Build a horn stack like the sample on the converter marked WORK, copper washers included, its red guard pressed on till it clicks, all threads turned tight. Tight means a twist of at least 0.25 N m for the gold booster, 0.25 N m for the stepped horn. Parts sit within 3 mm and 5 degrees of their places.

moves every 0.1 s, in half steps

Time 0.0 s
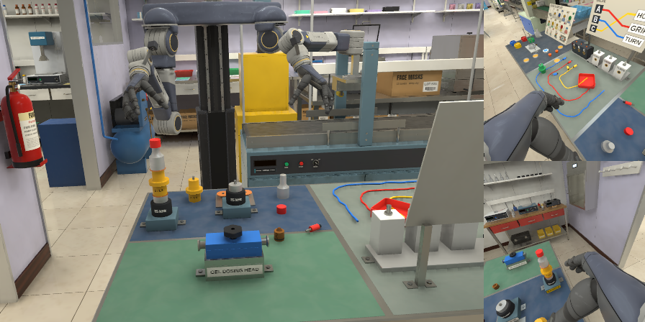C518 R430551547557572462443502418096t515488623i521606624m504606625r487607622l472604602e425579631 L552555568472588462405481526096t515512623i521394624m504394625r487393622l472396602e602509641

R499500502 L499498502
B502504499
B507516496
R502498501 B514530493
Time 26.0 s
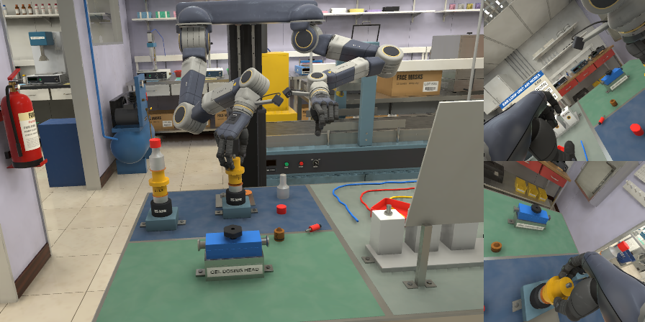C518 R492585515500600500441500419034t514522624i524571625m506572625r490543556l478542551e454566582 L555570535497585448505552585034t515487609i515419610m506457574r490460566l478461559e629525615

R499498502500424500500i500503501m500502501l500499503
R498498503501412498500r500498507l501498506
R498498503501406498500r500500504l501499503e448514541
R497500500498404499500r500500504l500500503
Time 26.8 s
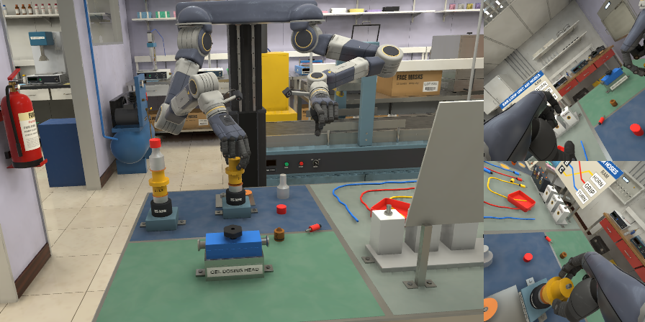C518 R492585515499600500571501429039t515520624i524573625m506573625r490541565l478539558e435568591 L554570535497585448505552585034t515487609i515419610m506457574r490460566l478461559e629525615

R497498500500404497500r500499501
R497498500501404498500
R499498502501404498500
R500498503501404498500
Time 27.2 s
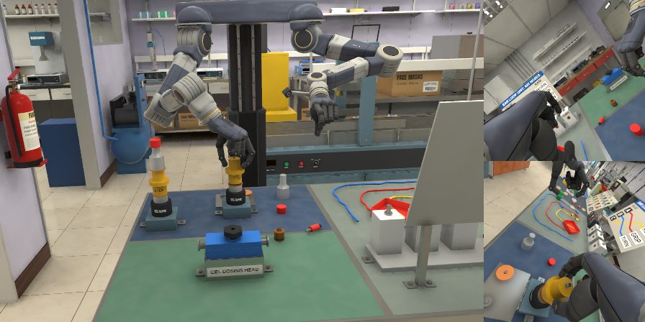C518 R492585515500600500600500495039t515520624i524573625m506573625r490540566l479540559e431557579 L554570535497585448505552585034t515487609i515419610m506457574r490460566l478461559e629525615

R500496503500404500500
R499496502500406500500
R499498502500406500500
R500498503500406500500t500504501i500495500m500495500
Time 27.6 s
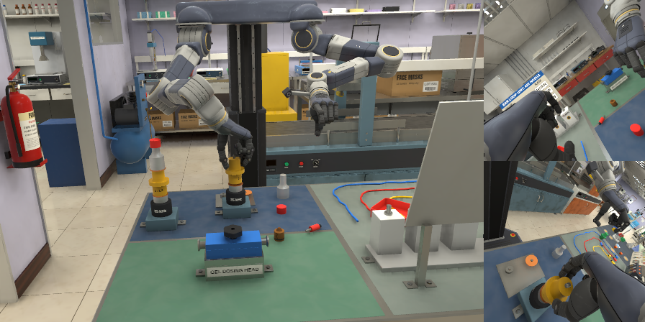C518 R492585515500600500578500563038t515520624i524573626m506573625r490540566l479540559e438544564 L554570535497585448505552585034t515487609i515419610m506457574r490460566l478461559e629525615

R500498503500416500500
R500498503500432500500t500504500i500494500m500495500
R498498503500458500500t500506500i500496500m500496500
R498498503500480500500t501508498i499497499m500497499
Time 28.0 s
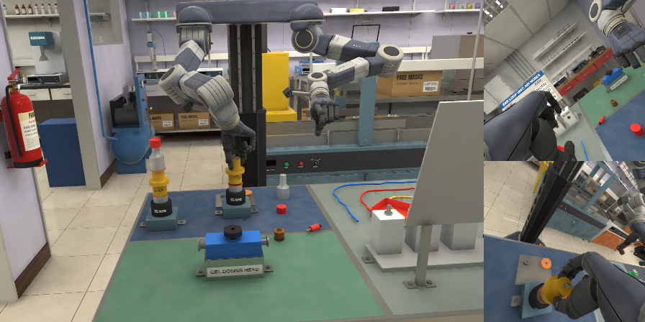C518 R492584515500600501544499590028t515524625i524567626m506567626r490540566l479540559e450534556 L555570535497585448505552585034t515487609i515419610m506457574r490460566l478461559e629525615

R498498503500496500500t502519495i498491497m500492497r500500498l500500498
R498498503500512500500t503530489i498485495m499487494r500500497e489498501
R498498503498536499500t503527491i498486496m499488495r500500497l500500497
R498498503497558500500i498486496r500500497
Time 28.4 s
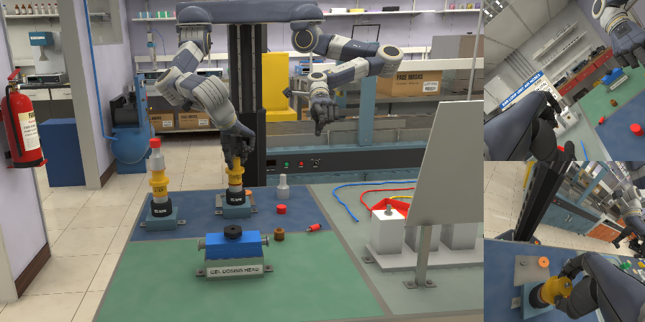C518 R492584515500600500559500581024t514527624i524567625m506566625r490540563l479540556e446535557 L554570535497585448505552585034t515487609i515419610m506457574r490460566l478461559e629525615

R499498504500576500500t504525492r500500497l501501498
R499500504500590500500t504523492i499487496m500490496r500500497l501501498
R499500504500596500500t504521494i499489497m500491497r500500497l500501498
R499498504500596500500t503518495i499491498m500493498l500500498e455560567
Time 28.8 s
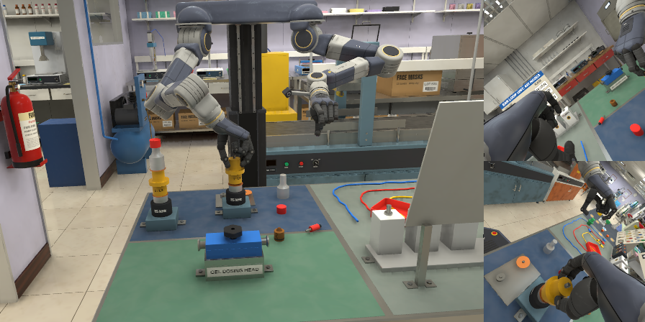C518 R492584515499600500597501525025t513526624i524566625m506566625r490540559l479541554e435548568 L554570535497585448505552585034t515487609i515419610m506457574r490460566l478461559e629525616

R499498504500596500500t504517496r500501497l500500498
R500500503498596499500t504515496i499492498m500494498l500501498
R500500503498596499500t504513497i499493498
R502500504500596500500t504512497i499494498m500495498r500501499l500501499
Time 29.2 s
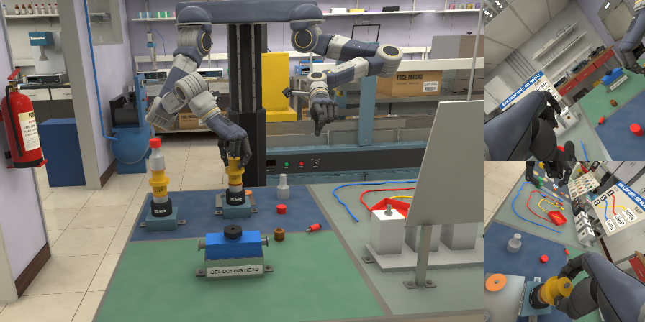C518 R492584515500600500589500454025t513526624i524566625m506566625r490541557l478542552e430561584 L554570535497585448505552585034t515487609i515419610m506457574r490460566l478461559e629525615

R502500504500596500500
R502500504499596502500t504513497r499501499
R502500504499596502500t505517496i499491498m500493498r499502499
R502498504499594502500t505520494i498490497m500492497e536512503
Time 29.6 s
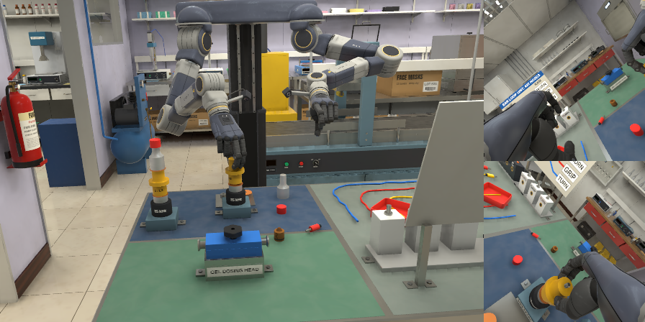C518 R491585515501600500535500406025t514526624i524566625m506566625r490543556l478542551e437569593 L554570535497585448505552585034t515487609i515419610m506457574r490460566l478461559e629525615

R503498502500594503500
R503500502500596503500t505519495
R503498502499596502500
R503498502499594502500
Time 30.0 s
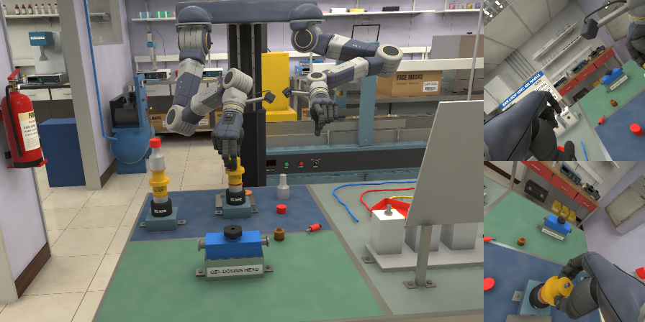C518 R491585515501600500464500407025t514526624i523566625m506566625r490543556l478542551e446568588 L554570535497585448505552585034t515487609i515419610m506457574r490460566l478461559e629525615

R504498501499584502500e549474450
R504498501499568502500t504515496i499492498m500494498
R502498501502544501500t502505499i500497499m500498499
R502498501502522501500t500499500i500501500m500501500
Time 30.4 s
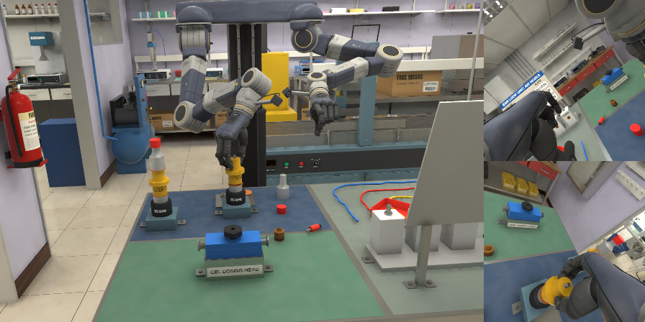C518 R491585515501600500427500431027t513525624i524567625m506567625r490543556l478542551e455564580 L554570535497585448505552585034t515487609i515419610m506457574r490460566l478461559e628525615

Rt500498500i500502500m500502500
Rt501497500i500503500m500503500
Rt501496500i500504500m500503500
Rt501496500i500504500m500505500r500498504l501498503
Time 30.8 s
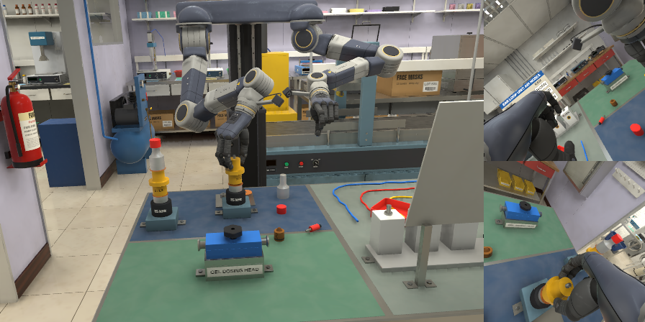C518 R492584515500600500426500432034t513521624i524571625m506571625r490543556l478542551e456564579 L555570535497585448505552585034t515487609i515419610m506457574r490460566l478461559e629525615

Rt501498500r500499504l500499503
R499498502500502500500t501499500m500502500r500498506l500498505
R499498502500498500500t501500500i500501500r500500504l500499503
R499500502500492500500r500500504
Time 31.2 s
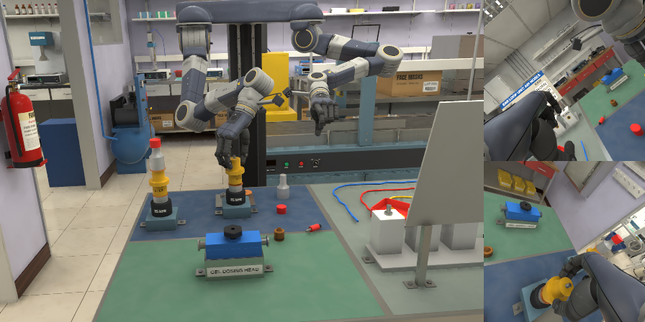C518 R492584515500600500427500431038t514520624i524573625m506574625r490541562l478540556e456564579 L555570535497585448505552585034t515487609i515419610m506457574r490460566l478461559e629525615

R498500503500476500500r500500502l501500502
R498500503500454500500r500500502
R498500503500432500500r500500502
R499498502500416500500l500500502e446520539
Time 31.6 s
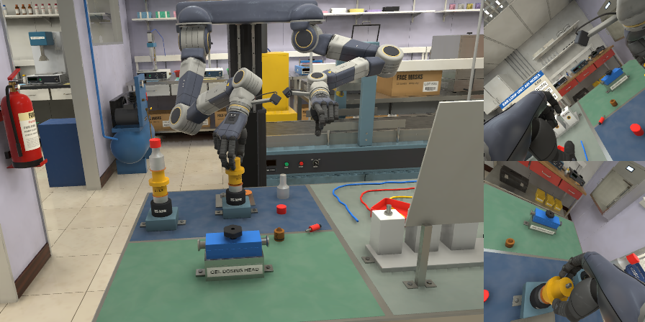C518 R492585515500600500461500408038t515520624i524573625m506574625r490541565l479540558e450567584 L555570535497585448505552585034t515487609i515419610m506457574r490460566l478461559e629525615

R499498502500408500500r500499501
R496500502500404500500
R498500503500404497500e453502527
R499498502500404497500
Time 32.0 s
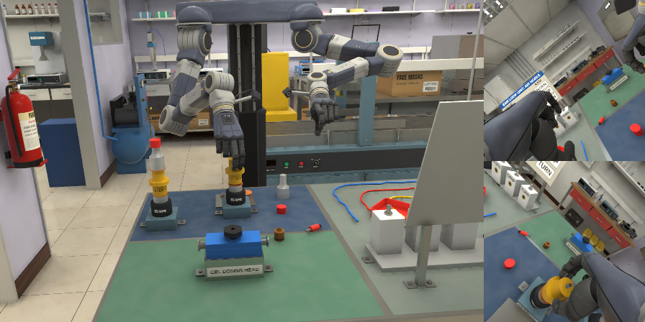C518 R492585515499600500523501403038t515520624i524573625m506574625r490540566l478539560e439569592 L554570535497585448505552585034t515487609i515419610m506457574r490460566l478461559e629525615

R499498502500404500500
R499500502500404500500
R497498500501406498500
R497498500501406498500
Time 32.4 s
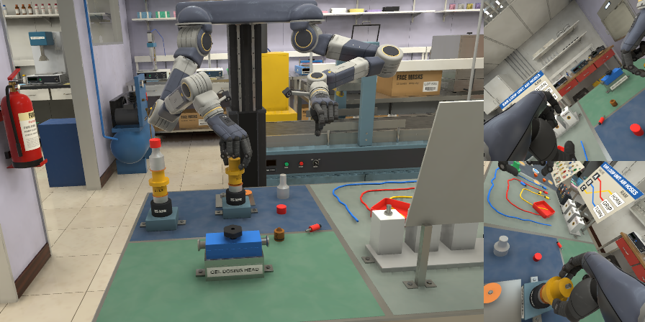C518 R492585515499600500587501450038t515520624i524573625m506574625r490540566l478539560e431564587 L554570535497585448505552585034t515487609i515419610m506457574r490460566l478461559e629525615

R499498502501404498500
R499498502501404498500
R500498500501404498500
R502498501501404498500
